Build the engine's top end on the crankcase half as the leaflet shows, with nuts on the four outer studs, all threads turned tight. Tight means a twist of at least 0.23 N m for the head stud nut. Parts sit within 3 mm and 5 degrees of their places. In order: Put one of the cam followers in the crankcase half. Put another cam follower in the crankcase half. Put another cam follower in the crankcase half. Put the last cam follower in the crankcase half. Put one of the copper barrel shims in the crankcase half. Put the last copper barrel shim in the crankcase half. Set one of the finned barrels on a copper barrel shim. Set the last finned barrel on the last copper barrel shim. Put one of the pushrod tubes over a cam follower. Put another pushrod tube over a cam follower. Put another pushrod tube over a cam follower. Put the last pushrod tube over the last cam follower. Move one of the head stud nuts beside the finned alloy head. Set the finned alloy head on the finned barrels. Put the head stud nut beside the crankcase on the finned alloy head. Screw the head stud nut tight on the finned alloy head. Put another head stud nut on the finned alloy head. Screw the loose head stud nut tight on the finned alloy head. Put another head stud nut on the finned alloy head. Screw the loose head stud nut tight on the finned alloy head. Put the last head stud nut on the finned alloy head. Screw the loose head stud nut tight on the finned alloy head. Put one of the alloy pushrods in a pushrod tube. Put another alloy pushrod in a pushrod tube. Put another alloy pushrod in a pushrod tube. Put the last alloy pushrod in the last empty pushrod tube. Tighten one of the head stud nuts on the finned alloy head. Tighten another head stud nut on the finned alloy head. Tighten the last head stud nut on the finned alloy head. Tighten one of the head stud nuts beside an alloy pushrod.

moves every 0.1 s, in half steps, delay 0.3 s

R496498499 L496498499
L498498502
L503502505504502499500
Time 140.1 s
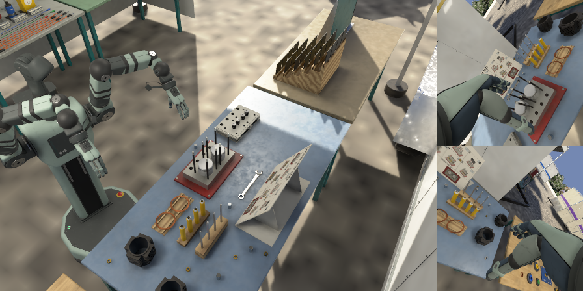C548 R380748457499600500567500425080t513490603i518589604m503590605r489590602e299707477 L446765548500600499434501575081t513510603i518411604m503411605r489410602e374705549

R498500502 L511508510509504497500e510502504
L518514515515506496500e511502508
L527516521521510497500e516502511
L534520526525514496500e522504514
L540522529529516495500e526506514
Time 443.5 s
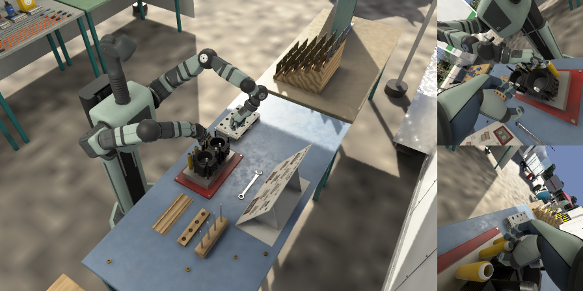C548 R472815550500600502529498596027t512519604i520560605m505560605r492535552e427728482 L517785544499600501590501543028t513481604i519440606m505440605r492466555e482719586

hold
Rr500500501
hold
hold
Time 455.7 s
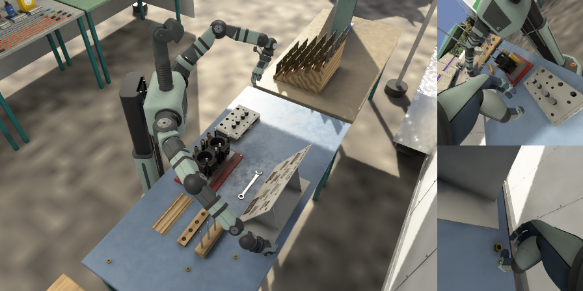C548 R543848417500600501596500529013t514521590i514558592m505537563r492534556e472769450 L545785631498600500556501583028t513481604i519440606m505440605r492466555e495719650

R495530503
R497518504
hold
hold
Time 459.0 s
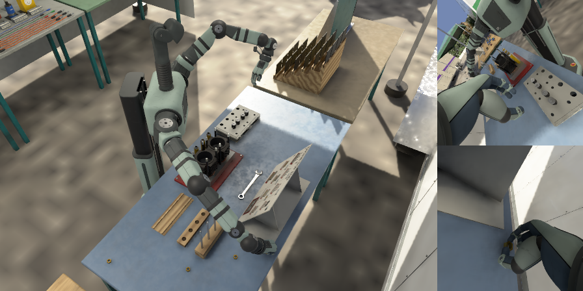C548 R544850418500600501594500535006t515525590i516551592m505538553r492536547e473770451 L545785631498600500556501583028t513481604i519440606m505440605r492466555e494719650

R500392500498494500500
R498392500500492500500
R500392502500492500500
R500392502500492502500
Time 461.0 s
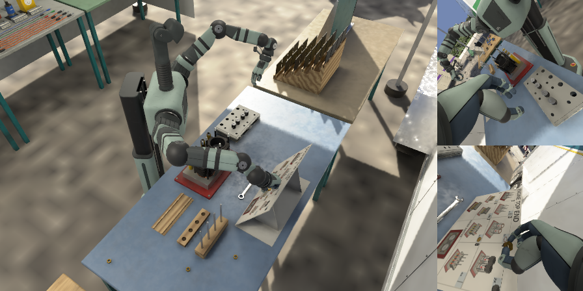C548 R544789462499600500580501560006t515525590i516551592m505538553r492536546e458728452 L545785631498600500556501583028t513481604i519440606m505440605r492466555e495719650

R498530599502492500500
R497530601502492498500
R495530603500492498500
R495530601500492500500
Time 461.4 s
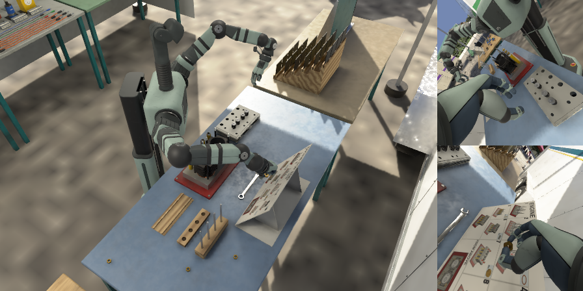C548 R544796484499600500576501565006t515525590i516551592m505538553r492536546e462729453 L545785631498600500556501583028t513481604i519440606m505440605r492466555e495719650

R498530599500492500500
R498532599500494498500
R495532601502494498500
R495530601502492500500e561506547
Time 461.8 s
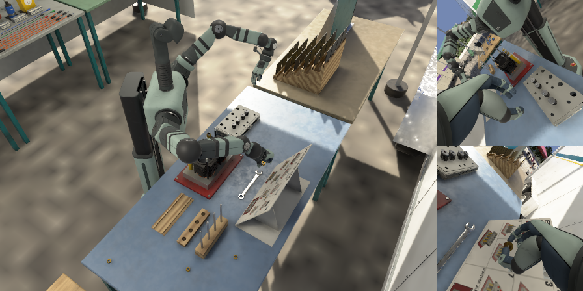C548 R543803506499600500572501569006t515525590i516551592m505538553r492536546e471727459 L545785631498600500556501583028t513481604i519440606m505440605r492466555e494719650

R498530599500492500500e562508553
R498530599500492498500e563510559
R495530601500492498500
R495530601500492500500
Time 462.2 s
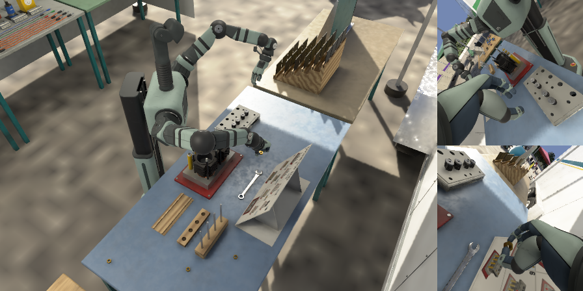C548 R543811528499600500569501573006t515525590i516551592m505538553r492536546e484728470 L545785631498600500556501583028t513481604i519440606m505440605r492466555e494719650

R496530599502492500500
R496530599502494498500
R496532597500494498500
R496532597500492500500
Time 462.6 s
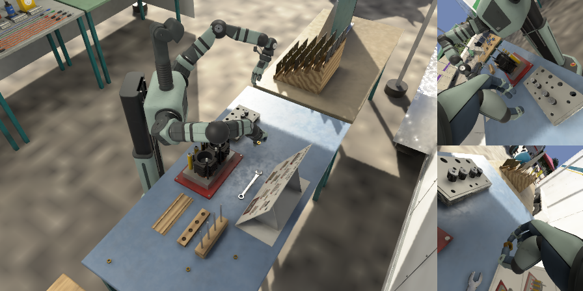C548 R543818550499600499564501577006t515525590i516551592m505538553r492536546e497730485 L546785631498600500556501583028t513481604i519440606m505440605r492466555e494718650

R496530597500492500500e533538581
R496530599500492500500
R496530597502494498500
R494532594502494498500
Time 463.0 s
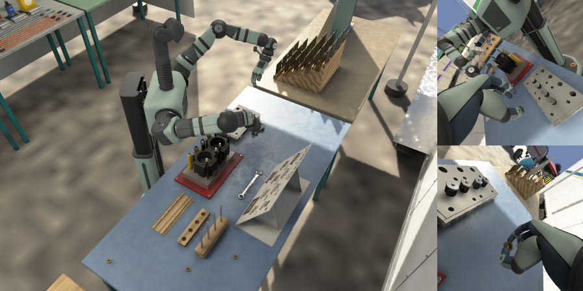C548 R543825572499600499560501580006t515525590i516551592m505538553r492536546e505736504 L546785631498600500556501583028t513481604i519440606m505440605r492466555e494718650

R493540588500492500500
R495546576500492500500
R496546546500494498500
R497540518
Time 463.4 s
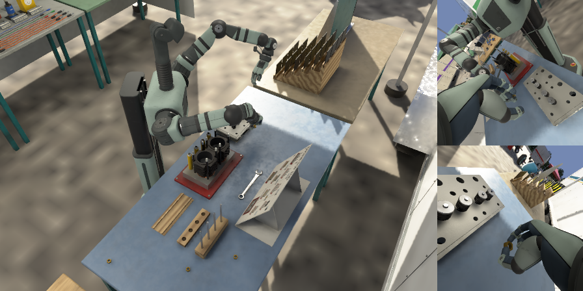C548 R542833594499600499556501583006t515525590i516551592m505538553r492536546e508744523 L546785631498600500556501583028t513481604i519440606m505440605r492466555e494718650

R498522502502498498500
hold
R498500498
hold
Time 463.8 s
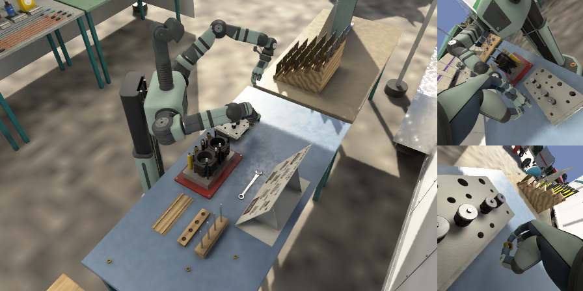C548 R542843603499600499552501585006t515525590i516551592m505538553r492536546e508752530 L546785632498600500556501583028t513481604i519440606m505440605r492466555e494718650

R498502500
R498516500
R498532500
R498538500
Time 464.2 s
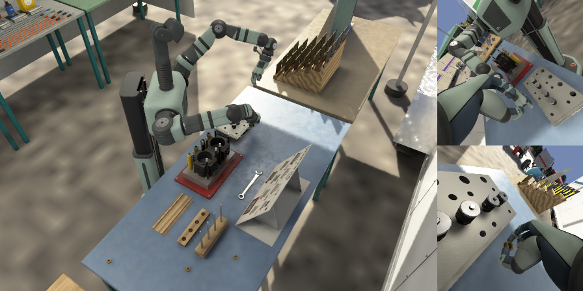C548 R542843603500600500552500585006t515525590i516551592m505538553r492536546e508752530 L545785631498600500556501583028t513481604i519440606m505440605r492466555e494718650

R498536498
R496534497e501536504
R496530497t501507497i501493497e500536500
R498516498t500503499i500498499e499518504
